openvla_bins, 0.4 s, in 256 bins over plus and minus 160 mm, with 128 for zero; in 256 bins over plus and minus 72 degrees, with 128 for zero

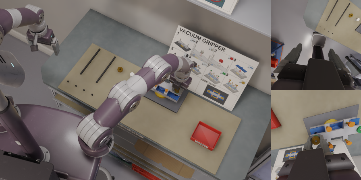R 207 -3 1721, -3 47 88, -84 -49 23, 29. L -385 -177 1503, -3 46 89, 97 23 -9, 94. Base. Camera 1627, 3 -47 -88

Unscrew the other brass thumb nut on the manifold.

129 128 128 131 90 59 41 128 128 128 128 128 128 255 128 128 128
